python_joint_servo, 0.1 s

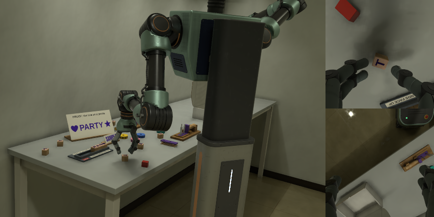R joints -16 126 103 122 -66 -78, 447 -462 1158, 0 0 -100, 0 100 0, 126, tips 0 -75 146, 12 74 147, -12 74 147. L joints -30 7 126 6 -95 -84, 253 256 807, 0 0 -100, -5 100 0, 38, tips 0 28 145, 12 -26 146, -12 -28 147. Torso joints 784. Base. Camera -1131 795 1346, 87 -44 -22, -44 -90 8
right.servo_j([-0.283, 2.199, 1.805, 2.127, -1.156, -1.364])
right.gripper.move(0.126)
right.move_thumb(0.000, -0.075, 0.146)
right.move_index(0.012, 0.074, 0.147)
right.move_middle(-0.012, 0.074, 0.147)
left.servo_j([-0.528, 0.114, 2.194, 0.096, -1.661, -1.458])
left.gripper.move(0.038)
left.move_thumb(0.000, 0.028, 0.145)
left.move_index(0.012, -0.026, 0.146)
left.move_middle(-0.012, -0.028, 0.147)
torso.move(0.784)
base.move(0.000, 0.000, 0.000)

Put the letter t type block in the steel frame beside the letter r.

left.servo_j([-0.528, 0.105, 2.144, 0.089, -1.611, -1.468])
left.gripper.move(0.021)
left.move_thumb(0.000, 0.017, 0.145)
left.move_index(0.012, -0.015, 0.146)
left.move_middle(-0.012, -0.016, 0.146)
